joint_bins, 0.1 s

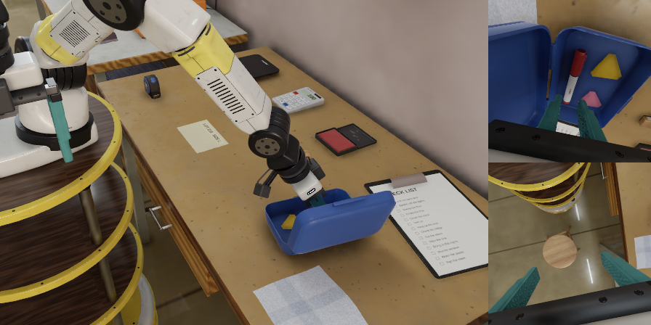R joints -30 17 1 92 -8 75 33, 511 48 389, 0 0 -100, 0 100 0, 110. L joints 7 47 -41 106 20 6 31, 527 586 72, 14 48 -87, -98 17 -7, 29. Camera 1099 67 776, -70 39 -60, 48 88 1

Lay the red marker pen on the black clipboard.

128 128 128 128 128 128 128 255 129 130 129 127 129 127 128 66
